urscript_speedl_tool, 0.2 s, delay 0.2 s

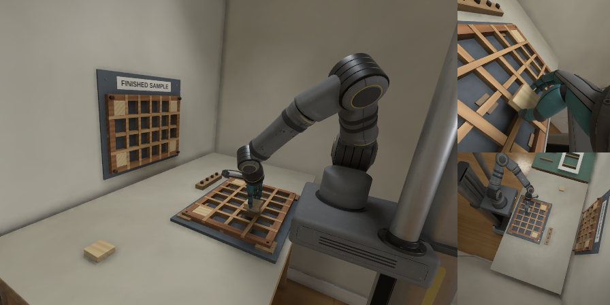R 121 363 705, 7 100 2, 45 -5 89, 44, tips 13 11 104, 20 67 105, 6 67 105. Base. Camera 1236, 2 27 96, 100 -9 0

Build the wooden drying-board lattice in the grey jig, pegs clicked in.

speedl(in_tool([-0.002, 0.001, -0.001, 0.00, 0.00, 0.00]), a=5)
rq_move(164)
set_thumb([0.000, 0.000, 0.000])
set_index([0.000, 0.000, 0.000])
set_middle([0.000, 0.000, 0.000])
set_base([-0.095, 0.158, 0.00])
